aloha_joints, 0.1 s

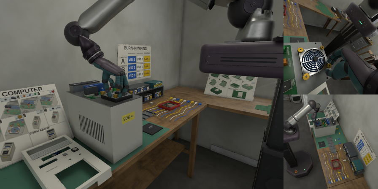R joints -19 64 33 78 -28 85 -164, 410 255 274, 1 0 -100, -74 -67 0, 22, tips 15 28 125, 24 65 125, 7 66 125, -10 40 66, -21 39 60. Torso joints 896. Base. Camera -26 614 422, 63 -73 -26, -76 -65 0
[-0.328, 1.111, 0.578, 1.357, -0.482, 1.488, -2.865, 0.23, 0.015, 0.028, 0.125, 0.024, 0.065, 0.125, 0.007, 0.066, 0.125, -0.010, 0.040, 0.066, -0.021, 0.039, 0.060, 0.896, 0.000, 0.000, 0.000]

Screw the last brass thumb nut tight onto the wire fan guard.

[-0.329, 1.111, 0.577, 1.356, -0.482, 1.488, -2.863, 0.22, 0.015, 0.031, 0.125, 0.024, 0.063, 0.125, 0.007, 0.064, 0.125, -0.010, 0.040, 0.065, -0.021, 0.039, 0.060, 0.896, 0.000, 0.000, 0.000]
